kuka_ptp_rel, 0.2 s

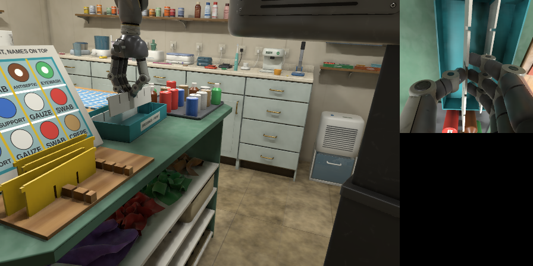R joints 17 57 22 87 -37 48 -28, 673 -2 928, -1 5 -100, 87 50 1, 0, tips 0 -11 175, 30 9 177, 0 10 178, -30 10 178. Torso joints 912. Base. Camera -130 513 1109, 64 -69 -33, -72 -69 5

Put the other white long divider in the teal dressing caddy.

PTP_REL {A1 -0.29, A2 0.89, A3 -0.28, A4 -0.41, A5 -0.06, A6 -0.56, A7 0.32}
